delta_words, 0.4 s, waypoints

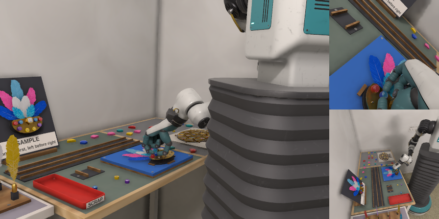R -16 356 1074, -1 100 0, -90 0 44, 3, tips 18 33 107, 18 58 108, 6 44 68, -10 41 60, -22 40 54. Base. Camera 391, 1 18 98, 100 -4 0

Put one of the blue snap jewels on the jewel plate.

R up 6 open 6t500497500i500504500m500500500r500500500l500501500 B500500500
